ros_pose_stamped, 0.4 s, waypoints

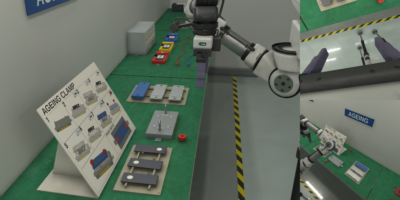R 508 225 316, 0 0 -100, 0 -100 0, 110. Base. Camera 447 1176 657, 20 -89 -40, -98 -21 -2
pose: {position: {x: 0.5078, y: 0.2247, z: 0.3156}, orientation: {x: -1.000, y: 0.000, z: 0.000, w: 0.000}}
gripper: {position: 0.1100}
base: {forward: 0.0000, left: 0.0000, turn_left: 0.000}

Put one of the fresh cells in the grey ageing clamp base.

pose: {position: {x: 0.5082, y: 0.2243, z: 0.3154}, orientation: {x: -1.000, y: 0.000, z: 0.000, w: 0.000}}
base: {forward: 0.0468, left: -0.0706, turn_left: 0.000}
